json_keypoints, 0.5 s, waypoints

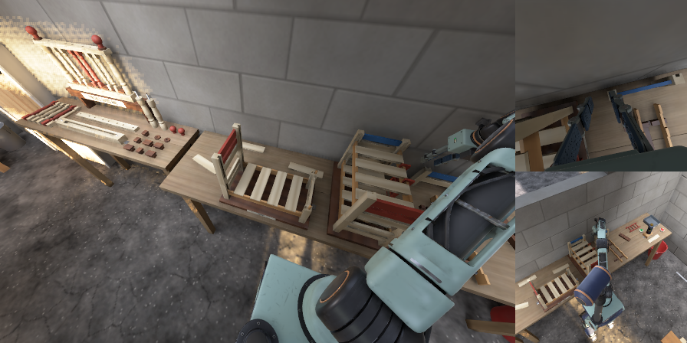R 684 -353 175, 35 1 -94, 4 -100 0, 38. Base. Camera -10 162 714, 57 21 -80, 35 -94 0
{"arm": {"points": [642.5, -354.4, 287.6, 683.0, -323.8, 175.1, 685.4, -382.1, 175.2]}, "base": [0.0, 0.0, 0.000]}

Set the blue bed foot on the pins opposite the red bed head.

{"arm": {"points": [642.5, -355.2, 287.4, 683.0, -324.4, 174.9, 685.3, -382.7, 174.9]}, "base": [0.0, -60.0, 0.001]}
